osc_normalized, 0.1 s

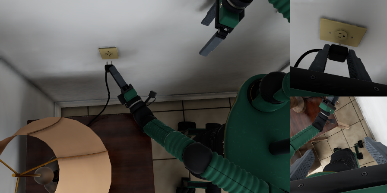R 332 -304 517, 31 23 -92, -9 -96 -27, 110. L 642 -288 181, 59 -81 0, 0 0 -100, 39. Camera 500 114 1406, 1 -24 -97, -100 -5 1

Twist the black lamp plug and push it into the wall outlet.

[0.000, 0.000, 0.000, 0.000, 0.000, 0.000, -1.00, 0.004, -0.034, -0.001, -0.007, 0.007, -0.007, 0.47]
